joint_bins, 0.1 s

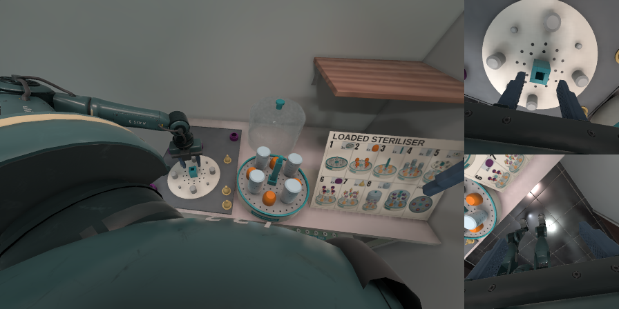R joints 106 52 -87 112 -75 101 -118, 404 -213 357, 0 0 -100, 0 -100 0, 110. L joints 50 89 -80 117 -105 64 76, 309 415 88, 0 0 -100, 71 -71 0, 50. Torso joints 491. Base. Head 36 49. Camera 92 46 596, 53 39 -75, 59 -80 0

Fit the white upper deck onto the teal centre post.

128 128 128 128 128 128 128 255 128 128 128 128 128 128 128 102 128 128 128 128 128 128
